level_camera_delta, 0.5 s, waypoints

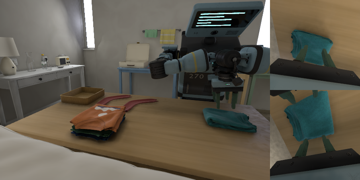R 443 252 753, 8 98 -17, -93 13 34, 48. L 402 251 635, 13 99 2, -94 11 33, 49. Base. Camera 354, 0 27 96, 100 0 0

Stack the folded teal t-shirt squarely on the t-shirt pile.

R437509521503499499503 L442509523499500498500
